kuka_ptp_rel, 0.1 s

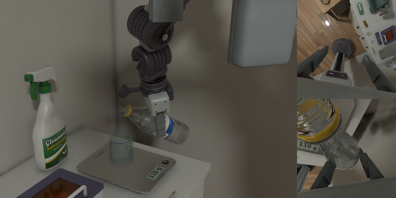R joints -24 120 -22 105 -52 4 113, 272 -635 97, -17 -29 -94, -1 -96 29, 59. L joints 163 -6 -141 83 -31 79 -171, 446 -5 484, 0 0 -100, 0 -100 0, 104. Torso joints 654. Camera 522 165 508, -25 -90 -37, -96 27 0

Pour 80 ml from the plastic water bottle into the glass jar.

R: PTP_REL {A1 -2.27, A2 0.24, A3 1.40, A4 0.07, A5 -0.65, A6 -0.04, A7 0.49}
R: GRIP(51.0)
